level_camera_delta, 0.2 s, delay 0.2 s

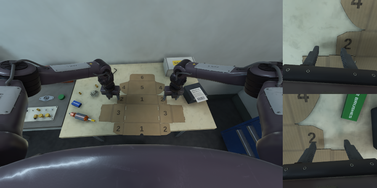R 200 688 388, 0 100 -1, 100 0 4, 70. L -191 688 392, 0 100 0, 100 0 -6, 54. Base. Head 0 58. Camera 1503, 0 85 52, 100 0 0

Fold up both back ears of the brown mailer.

R500502500501500500463 L500502501500500500446 E499500
